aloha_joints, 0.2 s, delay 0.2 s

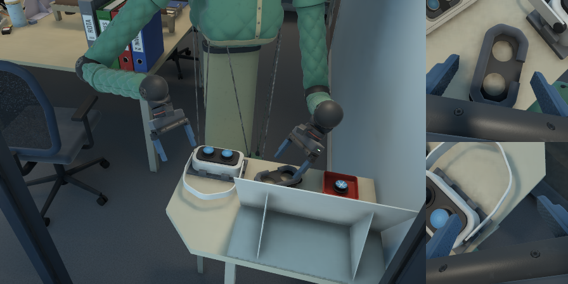R joints 2 47 -15 128 -134 74 5, 619 -298 131, 45 30 -84, 55 -84 0, 105. L joints 11 11 -16 111 43 -93 136, 679 53 80, 17 -57 -80, -96 -29 0, 100. Torso joints 813. Camera 1489 -296 855, -77 10 -63, 12 99 0
[0.196, 0.189, -0.286, 1.938, 0.751, -1.617, 2.374, 0.91, 0.034, 0.828, -0.266, 2.226, -2.343, 1.285, 0.079, 0.96, 0.813]

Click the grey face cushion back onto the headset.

[0.204, 0.185, -0.309, 1.927, 0.774, -1.627, 2.337, 0.91, 0.007, 0.867, -0.177, 2.162, -2.280, 1.230, 0.041, 1.00, 0.813]
